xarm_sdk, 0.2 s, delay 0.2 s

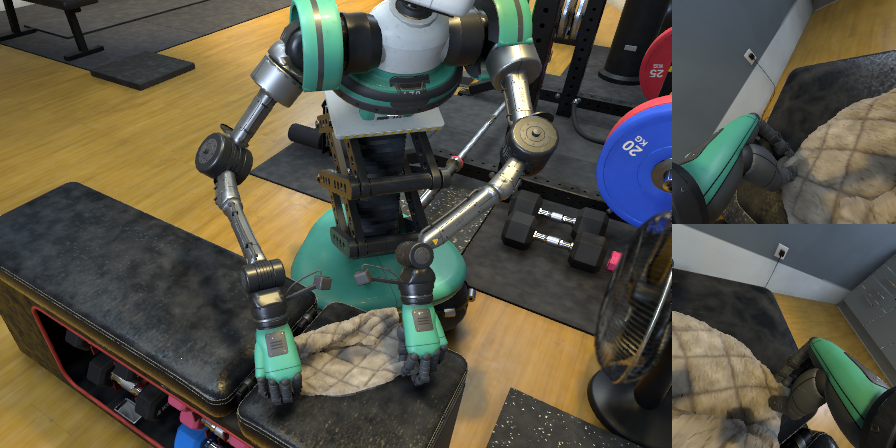R 606 -344 476, -1 7 -100, 100 0 -1, 17, tips 15 15 125, 21 47 124, 4 49 126, -12 54 121, -28 50 109. L 608 -126 476, -2 -8 -100, -100 0 2, 18, tips 15 -23 125, 21 -49 125, 4 -64 126, -13 -49 122, -28 -50 109. Camera 1169 -402 1268, -78 19 -59, 23 97 1
right.set_servo_cartesian([605.8, -344.4, 475.8, -179.3, -3.9, 89.9])
right.set_gripper_position(154)
right.move_thumb(14.7, 15.2, 124.9)
right.move_index(21.1, 46.6, 124.4)
right.move_middle(4.0, 48.8, 125.7)
right.move_ring(-12.2, 54.3, 121.5)
right.move_little(-28.2, 50.1, 109.2)
left.set_servo_cartesian([607.7, -126.3, 475.9, 178.8, -4.5, -90.0])
left.set_gripper_position(157)
left.move_thumb(15.1, -23.5, 124.6)
left.move_index(20.6, -48.7, 125.0)
left.move_middle(4.1, -63.7, 125.6)
left.move_ring(-12.6, -49.2, 121.8)
left.move_little(-28.0, -49.8, 109.2)

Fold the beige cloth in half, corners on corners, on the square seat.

right.set_servo_cartesian([605.3, -344.8, 471.9, -179.5, -3.9, 89.9])
right.set_gripper_position(0)
right.move_thumb(20.5, 69.3, 103.6)
right.move_index(17.9, 24.2, 111.9)
right.move_middle(5.1, 37.1, 118.3)
right.move_ring(-12.2, 47.0, 121.4)
right.move_little(-27.9, 49.6, 109.1)
left.set_servo_cartesian([605.7, -125.9, 471.7, 178.3, -4.4, -89.8])
left.set_gripper_position(103)
left.move_thumb(15.5, -24.7, 124.1)
left.move_index(20.6, -46.7, 124.9)
left.move_middle(4.0, -56.0, 125.4)
left.move_ring(-12.5, -47.2, 121.7)
left.move_little(-27.8, -50.1, 109.2)
